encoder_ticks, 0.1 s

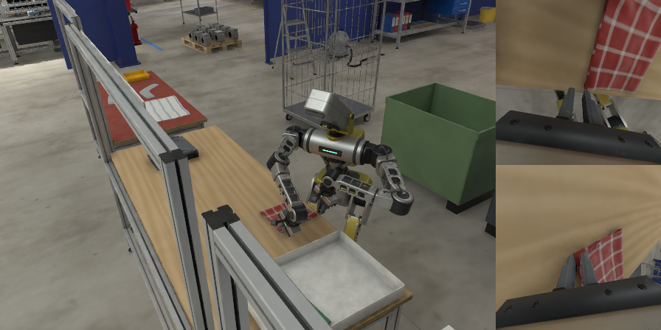R joints 95 -11 -121 47 -71 107 78, 467 -60 829, -27 -55 -79, -35 -71 61, 13. L joints 80 37 -80 126 -87 85 -117, 300 50 868, -11 -23 -97, -43 -87 26, 16. Torso joints 316. Base. Camera 1635 636 1977, -69 -51 -51, -56 82 -6
3125,1926,667,2581,1238,3270,2937,13,2959,2464,1142,3486,1057,3013,714,16,316,0,0,2048

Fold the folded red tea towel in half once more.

3145,1953,692,2621,1246,3235,2952,13,2960,2464,1142,3486,1057,3013,714,16,316,0,0,2048
